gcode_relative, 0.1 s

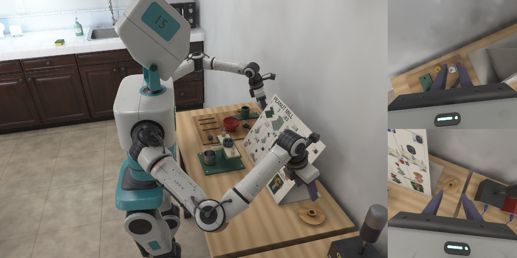R 573 -333 181, 39 16 -91, 36 -93 0, 60. L 615 287 109, 37 -5 -93, -13 -99 0, 31. Base. Camera 171 -1033 924, 4 83 -56, 100 -7 -3

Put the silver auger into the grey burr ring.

T2 G91 G1 X0.0 Y0.0 Z0.0 A0.0 B0.0 C0.0 S0.0
